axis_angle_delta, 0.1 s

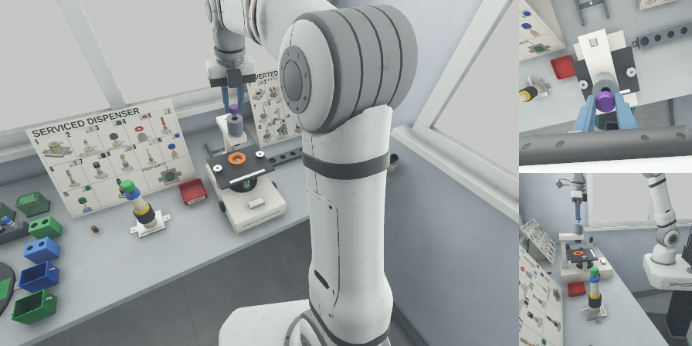R 583 145 1190, 6 2 -100, 18 -98 0, 26. Base. Camera 3 141 1525, 69 -8 -72, -11 -99 0

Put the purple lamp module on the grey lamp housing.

position: 0.2 0.0 -1.5; rotation: 0.48 -0.87 0.01 0.1; gripper: 0.1
base: 0.0 0.0 0.0
